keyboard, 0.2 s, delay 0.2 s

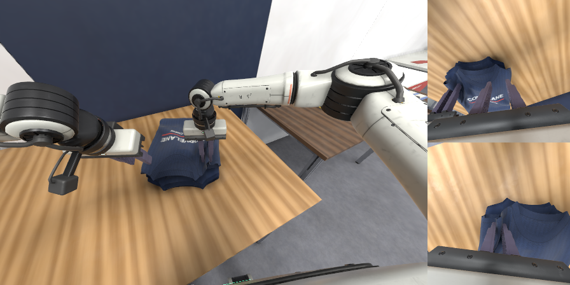R -27 431 345, 0 100 0, -100 0 -5, 17. L -221 339 264, -2 91 42, -100 0 -4, 40. Base. Head -8 45. Camera 520, 0 71 71, 100 0 0

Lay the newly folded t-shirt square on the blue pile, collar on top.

R> d1 r5 w1
